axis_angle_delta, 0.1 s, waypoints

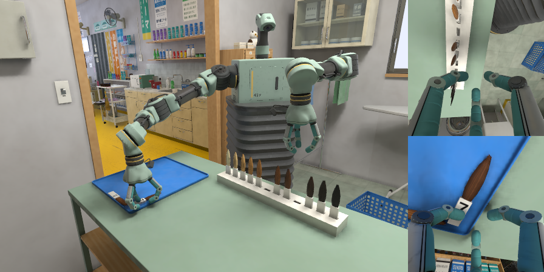R 517 -568 15, 10 7 -99, 80 58 12, 44, tips 0 -30 132, 25 15 132, -26 15 133. L 550 -34 200, -5 10 -99, -97 25 8, 34, tips 0 26 147, 21 -13 146, -21 -12 146. Base. Camera 1293 -414 487, -95 8 -29, 10 99 -3

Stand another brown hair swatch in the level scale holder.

right position: -0.6 0.1 -0.3; rotation: -0.66 0.70 0.28 0.9; gripper: 4.5; thumb: 0.0 -0.1 0.1; index: -0.1 0.0 0.0; middle: 0.0 0.0 0.0
left position: 0.0 0.0 0.0; rotation: -0.16 -0.37 -0.92 0.3; gripper: 3.4; thumb: 0.0 0.0 0.0; index: 0.0 0.0 0.0; middle: 0.0 0.0 0.0
base: 0.0 0.0 0.0
